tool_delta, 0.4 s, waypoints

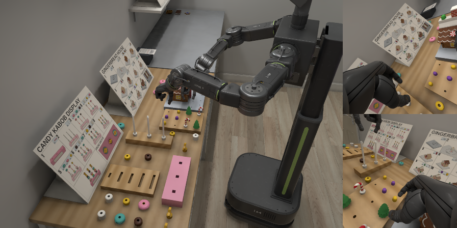R 79 862 1241, 4 88 -46, -100 1 -6, 22, tips 13 15 105, 13 63 105, 5 36 63, -8 34 56, -18 33 50. L -35 753 1062, 1 100 1, 80 0 -60, 17, tips 13 -18 105, 13 -61 105, 5 -36 62, -8 -34 56, -18 -33 50. Base. Camera 969, -1 62 79, 100 1 0

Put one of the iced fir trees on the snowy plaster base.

R496499516499500500501t500500500i500500500m500500500r500500500l500500500 L451523515500499480499t500500500i500500500m500500500r500500500l500500500 B500500500
